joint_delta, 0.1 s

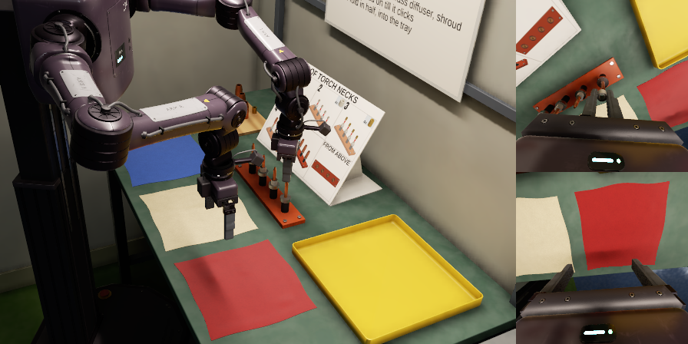R joints 78 60 -92 116 -81 -11 116, 400 -244 161, 0 0 -100, 49 -87 0, 110. L joints 86 3 -108 60 -72 5 143, 546 4 130, 0 0 -100, -10 -100 0, 17. Torso joints 846. Base. Camera 550 -1287 970, -5 84 -54, 100 8 3

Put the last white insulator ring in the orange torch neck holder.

L495498497496504498494497 B500500500
